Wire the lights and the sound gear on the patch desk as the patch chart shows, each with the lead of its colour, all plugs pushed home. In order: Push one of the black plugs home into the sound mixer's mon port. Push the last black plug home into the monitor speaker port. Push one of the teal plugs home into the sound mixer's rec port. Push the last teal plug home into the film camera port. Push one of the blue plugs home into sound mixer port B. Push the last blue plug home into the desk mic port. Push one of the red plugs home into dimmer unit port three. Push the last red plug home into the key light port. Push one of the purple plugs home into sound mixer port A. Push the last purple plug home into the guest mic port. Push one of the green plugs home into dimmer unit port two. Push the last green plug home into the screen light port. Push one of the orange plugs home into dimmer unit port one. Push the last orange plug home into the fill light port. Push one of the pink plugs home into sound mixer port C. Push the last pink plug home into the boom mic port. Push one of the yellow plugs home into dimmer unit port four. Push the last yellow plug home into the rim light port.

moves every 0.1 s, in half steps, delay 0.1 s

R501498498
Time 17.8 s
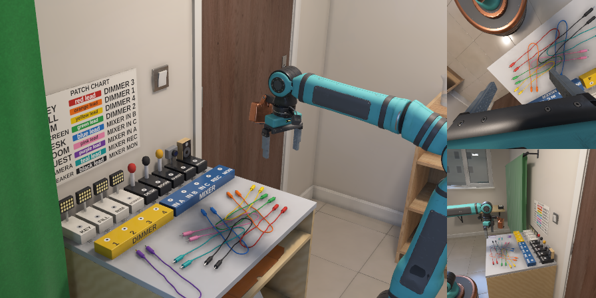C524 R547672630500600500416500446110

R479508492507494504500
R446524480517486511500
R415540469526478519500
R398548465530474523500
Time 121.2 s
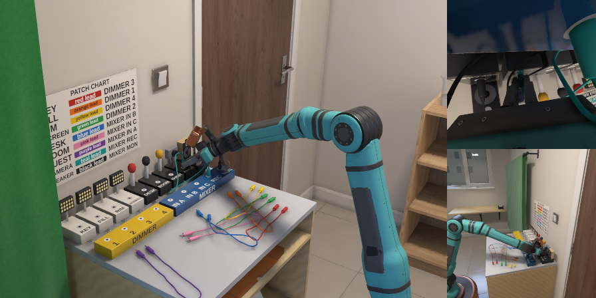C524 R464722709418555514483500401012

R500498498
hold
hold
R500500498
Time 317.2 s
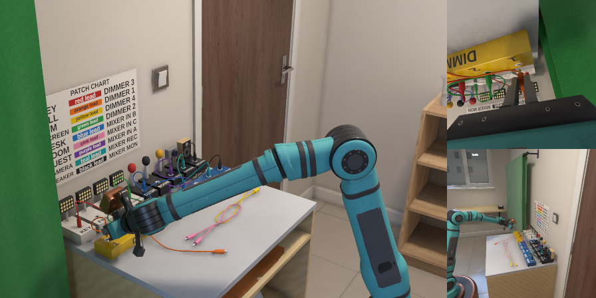C524 R414717586436555554436500423012

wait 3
R503496500
hold
hold
R503502500
R502508499
R502512499
R502510499
R503508500
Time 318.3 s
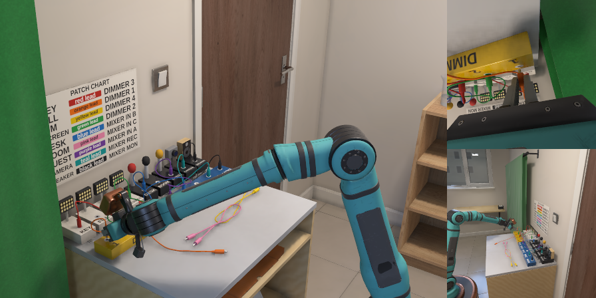C524 R414719586436555554436500423012

R503506500
R503506500
hold
hold
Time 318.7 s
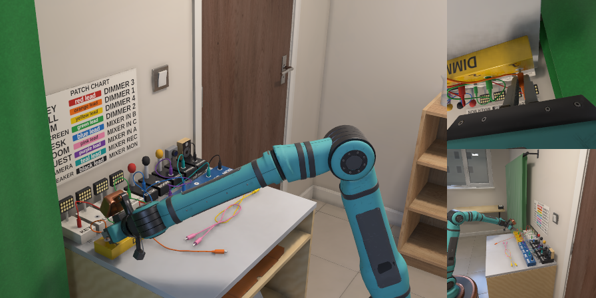C524 R414720586435554553436500423012

hold
R503508500
R503514500
R503522500
R501526502
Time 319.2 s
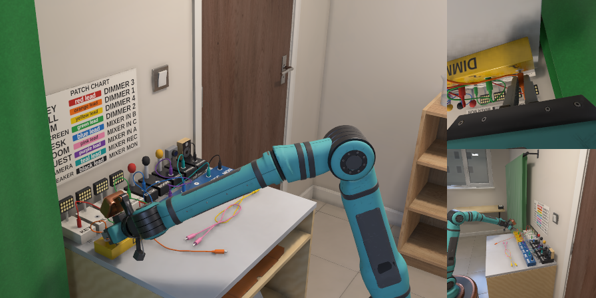C524 R414721586435554554436500423012

R501526502
hold
hold
hold
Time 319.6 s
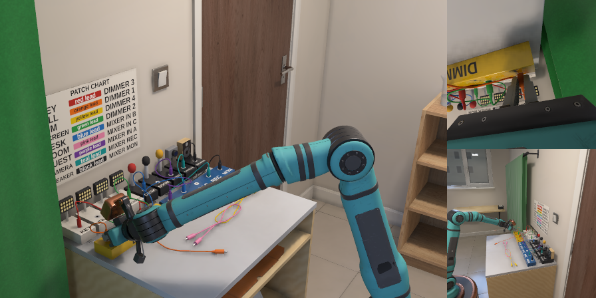C524 R414722586434553554436500423012

R503506503
R503496503
hold
hold
hold
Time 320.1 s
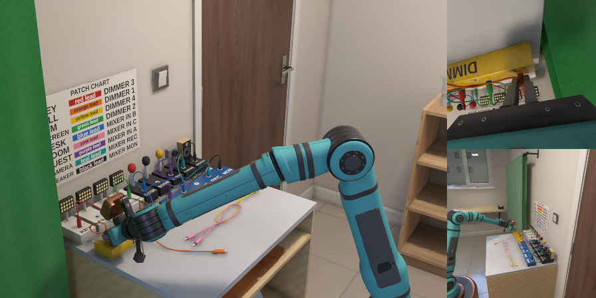C524 R414722586435555553436500423012

hold
R503496500501502502514
hold
R503498500
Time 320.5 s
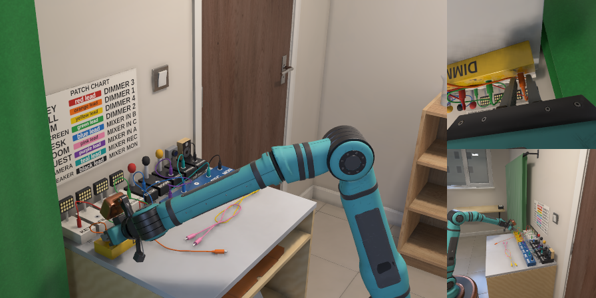C524 R414722586435554554436500423026

hold
hold
hold
R524462482497500497500
R544428468495500494500
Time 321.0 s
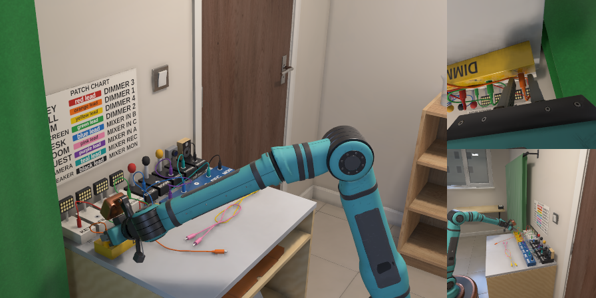C524 R414722586436554554436500423026

R561394467488498486500
R570388480481498477500
R585406499474498469500
R609426508471496465500
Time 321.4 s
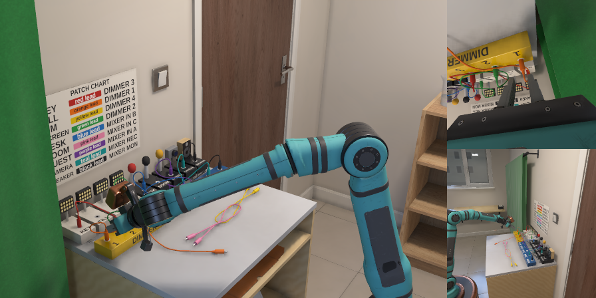C524 R423707582440563550436500423026

R628444510469496463500
R641454511469494463500
R645462514470496463500
R647464513470494463500
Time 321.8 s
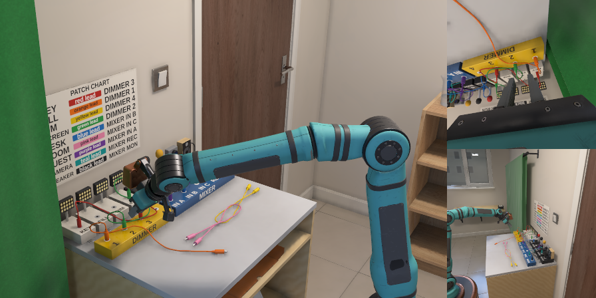C524 R443699584453580537438500422026

R648464516471496459500
R649464516471496459500
R649464517471496459500
R648464516470496460500
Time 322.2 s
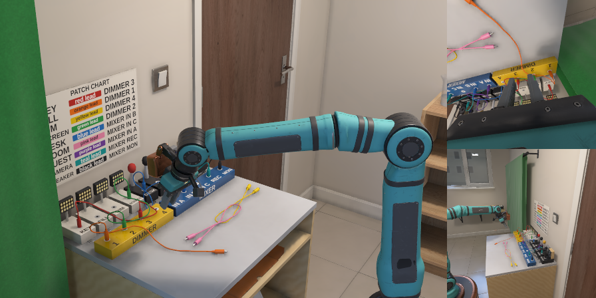C524 R466693586471593522440500420026

R635466514473496463500
R621470513478496467500
R596476510483498473500
R573482509488498479500
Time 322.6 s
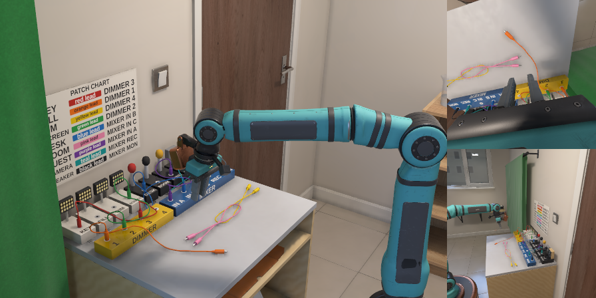C524 R487688589489599507442499418026

R546488507492500486500
R528494505496500491500
hold
hold
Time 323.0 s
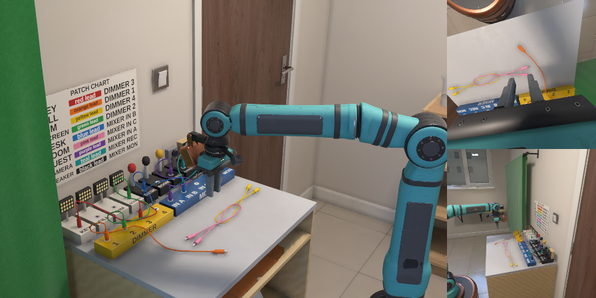C524 R494687589496600502443500418026

hold
hold
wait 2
R505508497497494495500
R505520494493488490500
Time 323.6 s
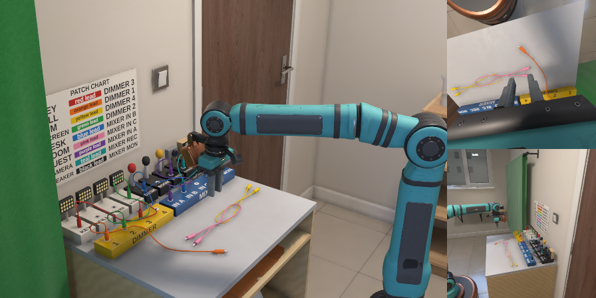C524 R495687590497600502443500418026

R508536490487478482500
R508548487486472476500
R512556485485468472500
R513558486486466471500
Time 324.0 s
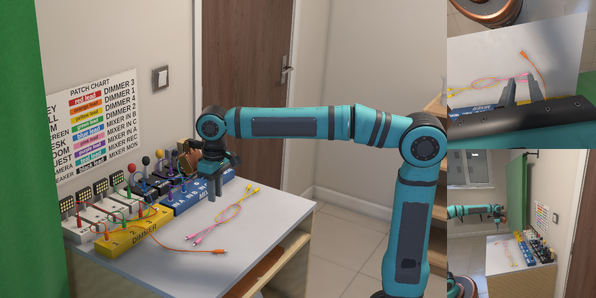C524 R495691589505600497451500413026

R512558485486466469500
R513558485488466468500
R513560484489466468500
R514560485491466467500
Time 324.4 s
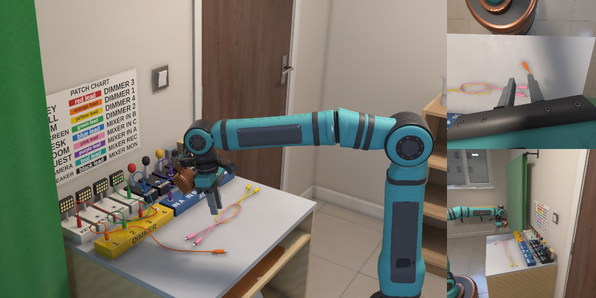C524 R497701586523597493468500405026

R512562484493466467500
R511564485494468466500
R508570488496472466500
R509570491498478470500
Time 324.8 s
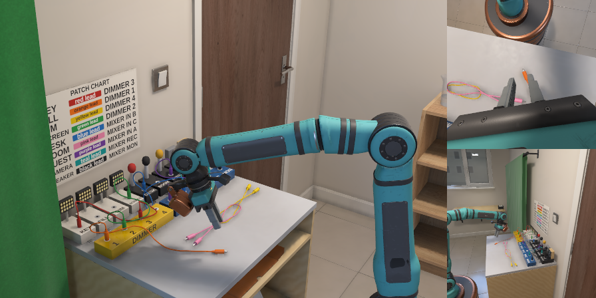C524 R498713584544590495489500401026

R508564495500484476500
R506552496499492482500
R504534498
R502520500500500494500
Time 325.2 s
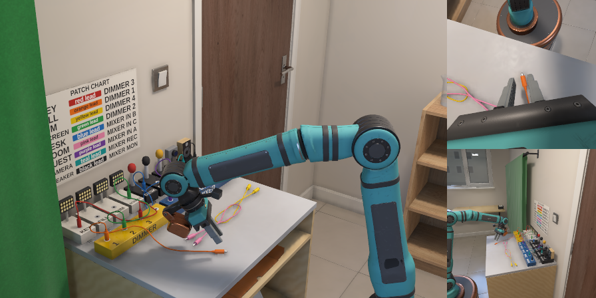C524 R499723583556583499497500400026

hold
hold
hold
R500510500500496500500
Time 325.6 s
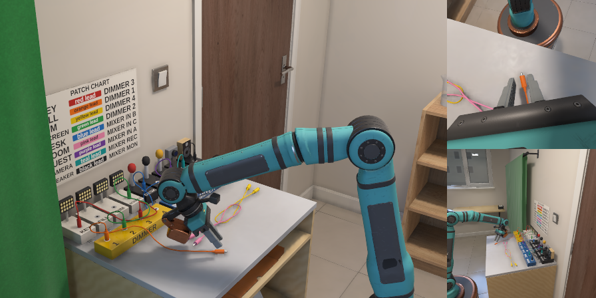C524 R499725583557582499497500400026

R500524500500494500500
R500536500
R500538500
R500528500
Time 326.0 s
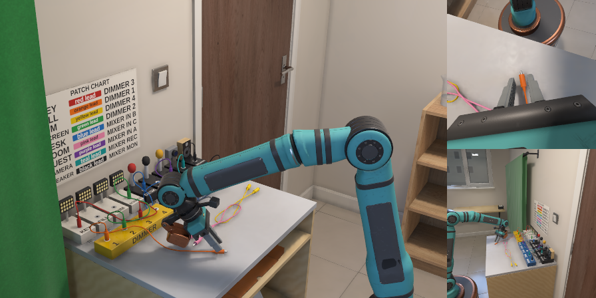C524 R499730583558582500500500400026

R502518500
R502508500
hold
hold
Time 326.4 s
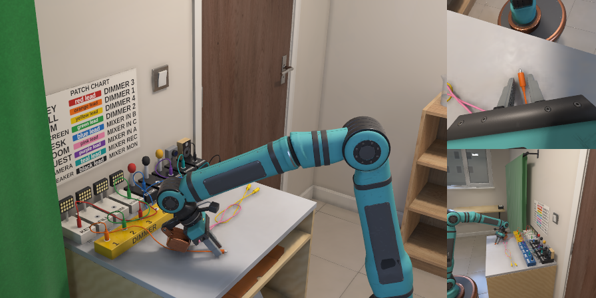C524 R499733583558582500500500400026

hold
R502498498500500500474
hold
hold
hold
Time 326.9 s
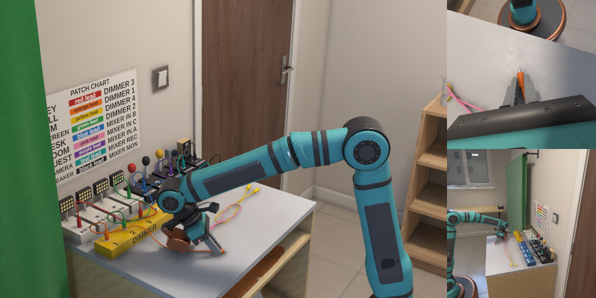C524 R499733583558582500500500400012

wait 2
R502474500500500510500
R498448502500500518500
R486420506500500532500
R468410512500502540500
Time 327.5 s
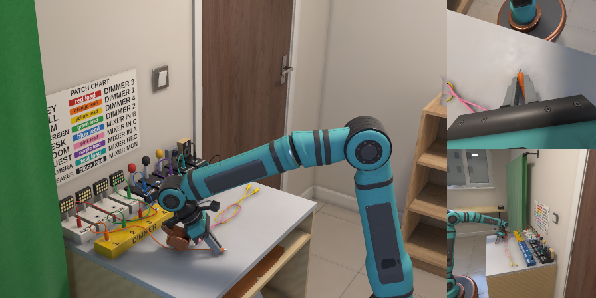C524 R498729583553585500500500400012

R442420522500504548500
R420436530500504550500
R400458537501504552500
R389472540501506552500
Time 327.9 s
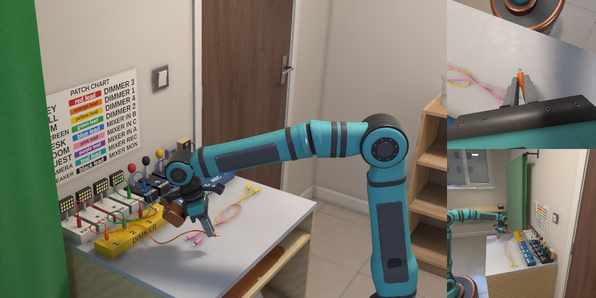C524 R489717587530595499498500400012

R381480543503506552500
R377484544504506552500
R376484543504506552500
R376484544503506552500
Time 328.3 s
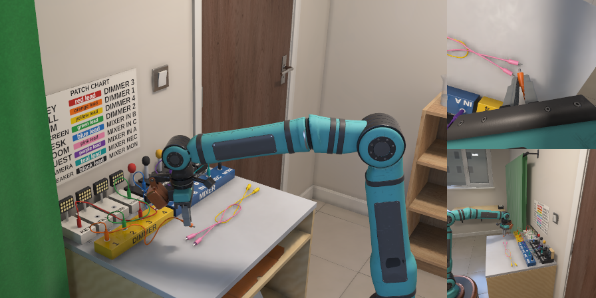C524 R470714593503600500495500400012

R378482545503506552500
R379484546506506554500
R377484545506506554500
R375484544506506554500
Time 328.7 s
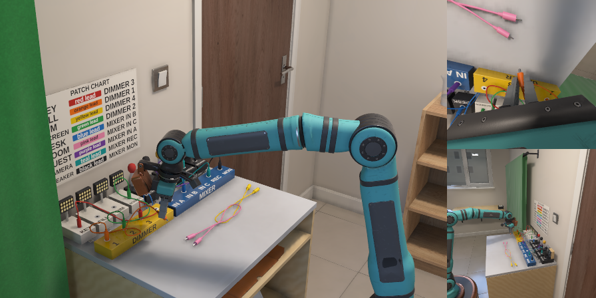C524 R450711601476597502491500400012

R376484545505506552500
R376484544505506552500
R376484545506506552500
R376484544508508553500
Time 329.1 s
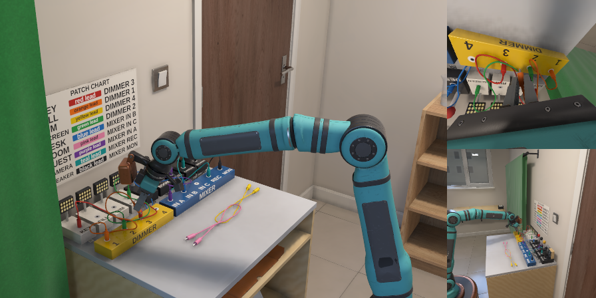C524 R430709608450587505488499401012

R377486545509508553500
R379496542509508551500
R392514538509506545500
R414534532506504538500
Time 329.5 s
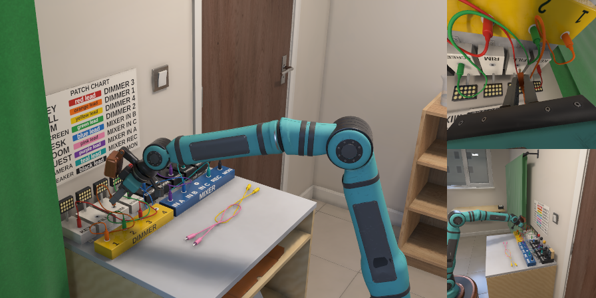C524 R410707615429569511484500401012

R445546521504502526500
R472546513503502516500
R490536504
R498522500
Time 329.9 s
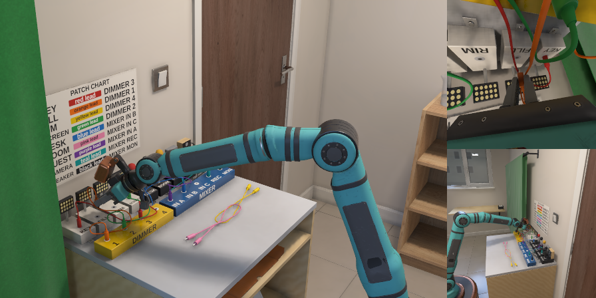C524 R400714618420558514483500401012

R502510500
hold
hold
hold
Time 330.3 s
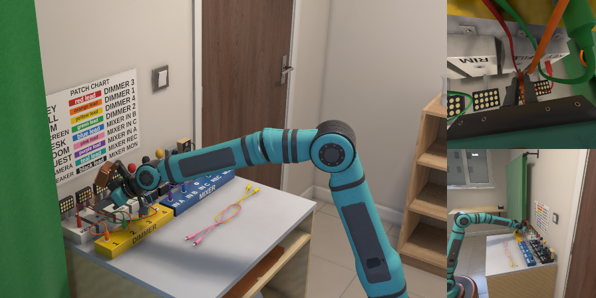C524 R400717618420558514482500402012

hold
R500496488501500504500
R498496478501500506500
R496498466
R496500464501500504500
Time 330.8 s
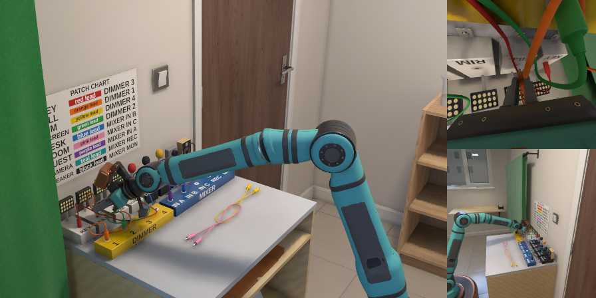C524 R400717616419556515482500402012

R497506472
R499508486
R504508509
R507502527
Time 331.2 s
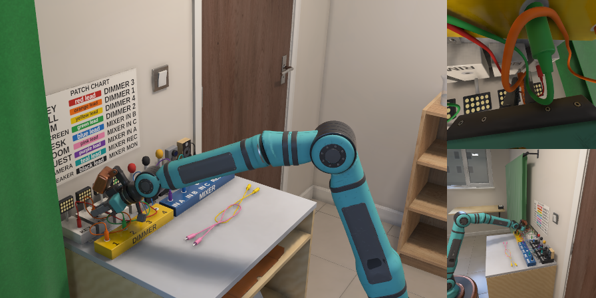C524 R399719613418556515482500402012

R509498541
R512496545
R510496535
hold
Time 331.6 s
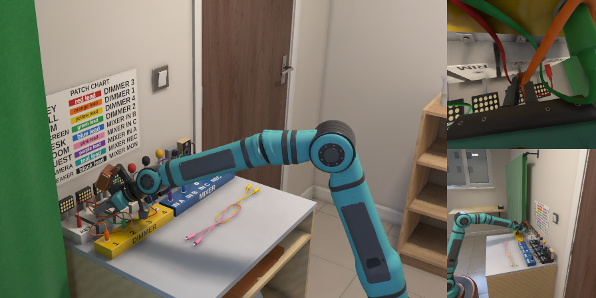C524 R400719620418556514483500402012

R502494502
R500492490
R500492486
R500492488
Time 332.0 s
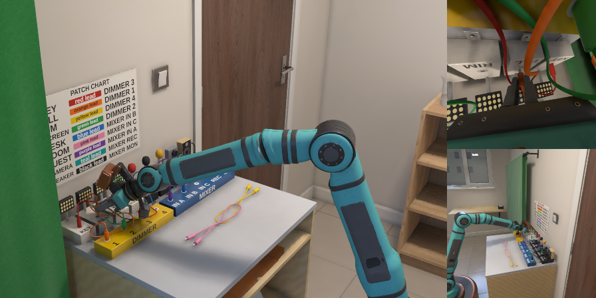C524 R400719619418556514483500402012

hold
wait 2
R502498498
hold
R504502497
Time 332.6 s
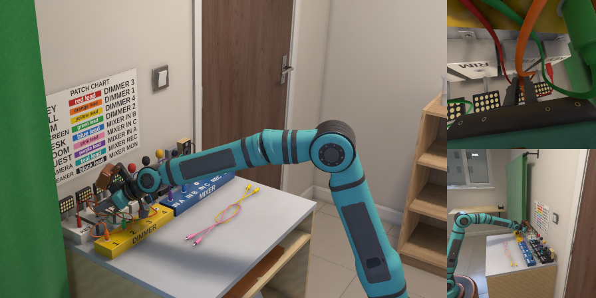C524 R400718618418556514482500402012

R504504499
R504506499
R502508500
hold
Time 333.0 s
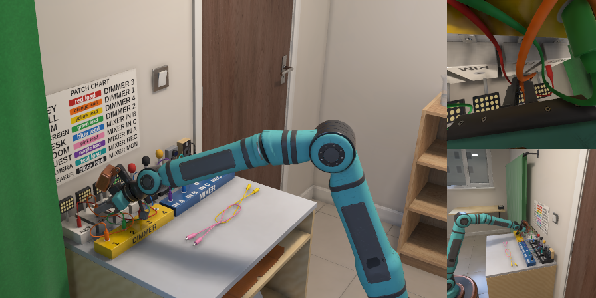C524 R400719618418555515482500402012

hold
hold
R502508500
R502514500
R502522500
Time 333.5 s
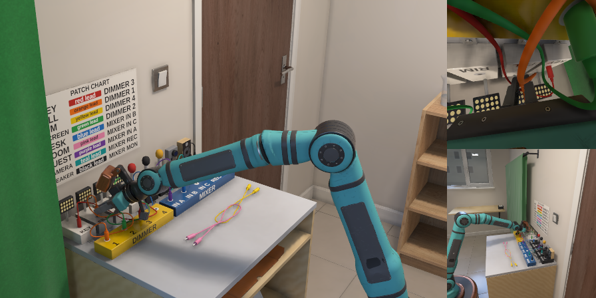C524 R400720618418555515482500402012

R502526500
R502526500
hold
hold
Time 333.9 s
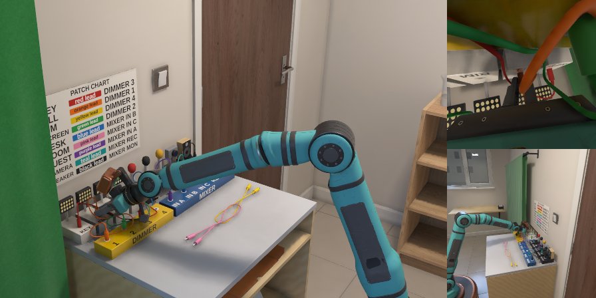C524 R400722618417554515482500402012

hold
R502506500
R502496500
hold
hold
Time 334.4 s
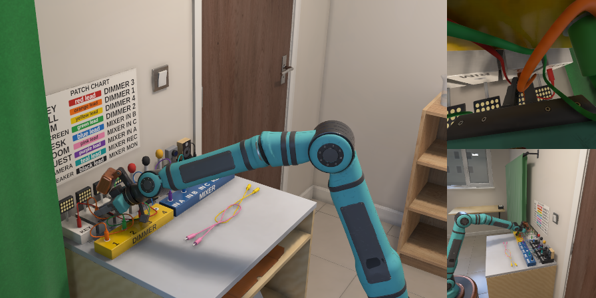C524 R400722618418555515482500402012

hold
hold
R504498499500500502514
hold
hold
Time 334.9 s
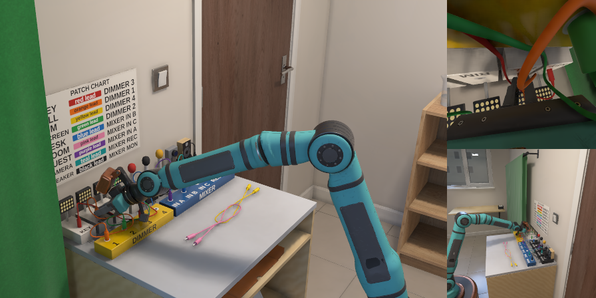C524 R400722618418555514483500402026

R502496500
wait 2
R519478495
R537458491500500498500
R551422489498500490500
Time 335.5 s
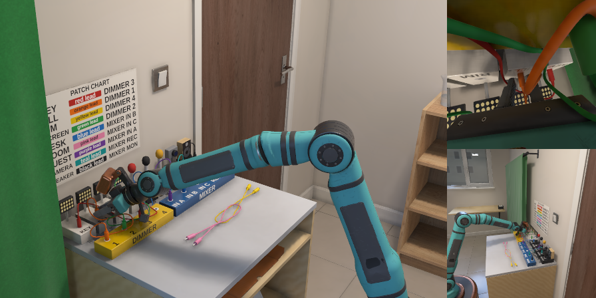C524 R400722618418555514483500402026

R559396491497502480500
R578396492494506468500
R605412494493512461500
R629436493492518457500
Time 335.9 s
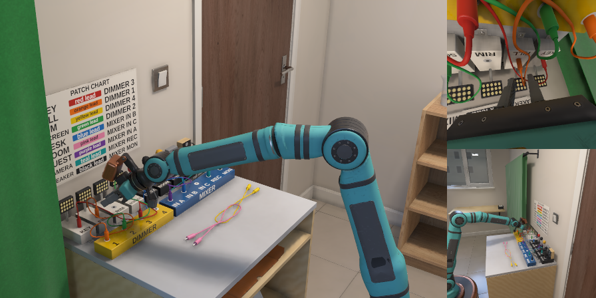C524 R411707617425564514481499402026

R645456491489522457500
R652468492488522458500
R657472490487522458500
R657474489486522458500
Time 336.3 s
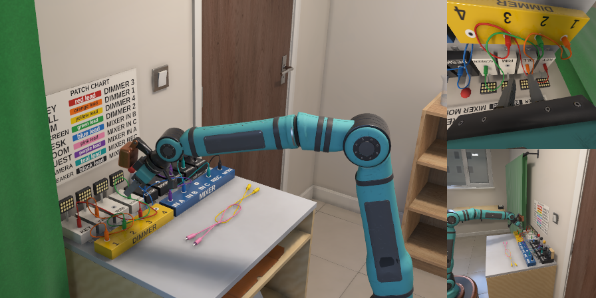C524 R433700615443580517470499404026

R658476488484522457500
R657476488483522457500
R658474487481522458500
R658474486480522459500
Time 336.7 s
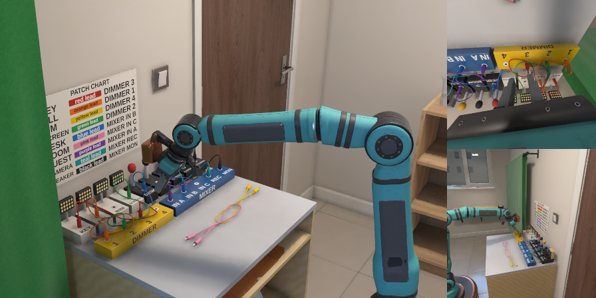C524 R458696614464592515459499409026

R655474487479522461500
R645478489481520463500
R627480490482518467500
R600484492485514474500
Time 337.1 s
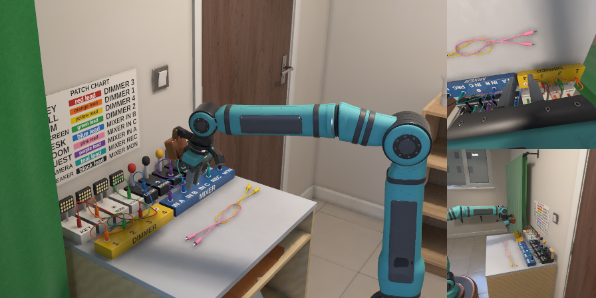C524 R479692612483598509449499414026

R574488494487510480500
R549492494
R528494495494504492500
R515496497498502497500
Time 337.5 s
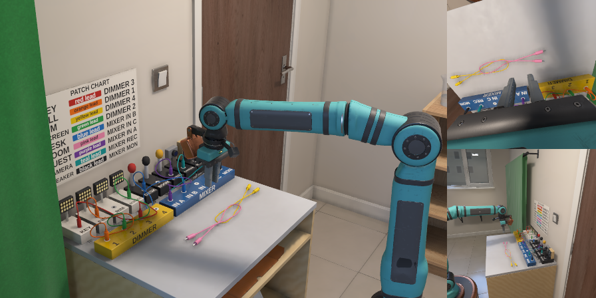C524 R493690611496600503443500418026

R506498498
hold
hold
hold
hold
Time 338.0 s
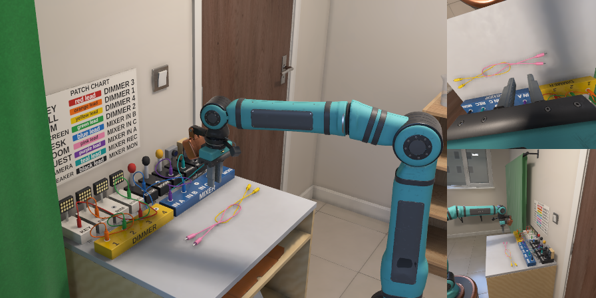C524 R494690611497600502443500418026

R500502497499508498500
R498506497497518495500
R493514493494530492500
R488518491491538492500
R487520490490544490500
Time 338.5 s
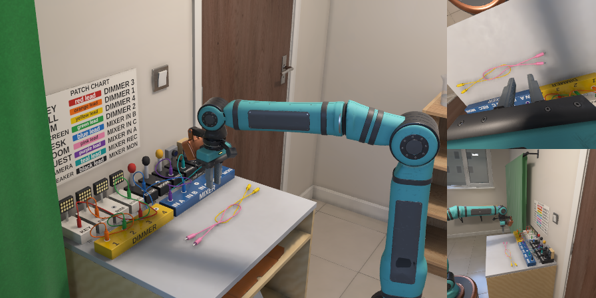C524 R493692610501600499432500426026

R488520490489546491500
R487522490489548492500
R485522490488548493500
R485522489488548493500
